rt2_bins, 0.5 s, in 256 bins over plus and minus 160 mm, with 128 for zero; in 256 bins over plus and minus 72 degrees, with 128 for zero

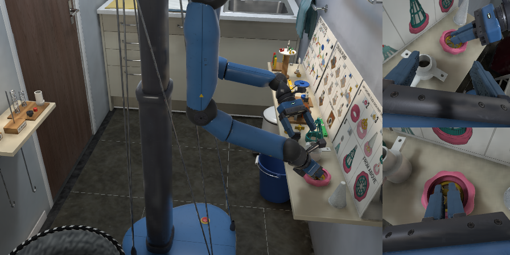R 494 -103 831, 60 43 -68, 57 -82 -2, 12. L 442 37 918, 44 -70 -56, -85 -53 0, 94. Base. Camera 147 -1222 1689, -9 84 -53, 99 12 2

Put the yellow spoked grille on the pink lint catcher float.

0 128 128 125 128 128 128 254 128 128 128 128 128 128 0 128 128 128
